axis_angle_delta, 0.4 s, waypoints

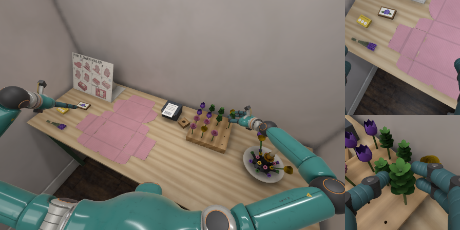R 615 -400 196, 75 37 -54, 45 -89 2, 28, tips 0 -24 145, 12 18 147, -12 24 146. L 456 465 386, 60 23 -77, 8 -97 -23, 126, tips 0 75 145, 12 -74 147, -12 -74 147. Base. Camera 6 -117 898, 64 7 -76, 9 -100 -2

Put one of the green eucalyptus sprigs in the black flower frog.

right position: -3.7 -1.5 -1.4; rotation: -0.59 0.75 0.30 28.2; gripper: 1.4; thumb: 0.0 0.2 -0.1; index: 0.0 -0.2 0.0; middle: 0.0 -0.1 0.0
left position: 0.0 0.0 0.0; rotation: -0.18 0.97 -0.15 0.9
base: 0.0 0.0 0.0
